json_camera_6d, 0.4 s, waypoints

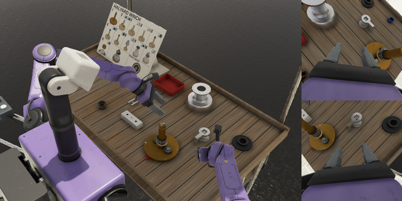R 211 198 1243, -7 11 99, 100 -6 8, 62. L 47 29 1421, 69 59 42, -11 66 -75, 63. Base. Camera 1070, 1 -75 -66
{"right": {"position": [0.211, 0.198, 1.243], "rotation": [-0.066, -0.992, 0.106, 0.995, -0.058, 0.079], "gripper": 0.062}, "left": {"position": [0.047, 0.029, 1.421], "rotation": [0.716, -0.466, -0.519, -0.114, 0.655, -0.747], "gripper": 0.063}, "base": [0.000, 0.000, 0.000]}

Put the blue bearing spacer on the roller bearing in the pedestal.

{"right": {"position": [0.278, 0.245, 1.251], "rotation": [-0.029, -0.991, 0.130, 0.999, -0.023, 0.043], "gripper": 0.062}, "left": {"position": [0.047, 0.029, 1.421], "rotation": [0.717, -0.466, -0.519, -0.114, 0.656, -0.746], "gripper": 0.063}, "base": [0.000, 0.000, 0.000]}
